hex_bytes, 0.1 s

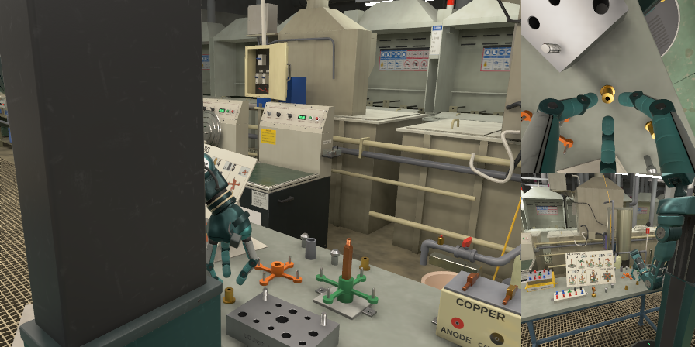R -64 431 823, 0 100 -1, -96 0 29, 34, tips 0 -25 152, 22 13 153, -22 13 153. Base. Camera 491, 0 24 97, 100 -1 0

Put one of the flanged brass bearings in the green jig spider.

8017FD82B800800800C39800800800800800800800800800800800800
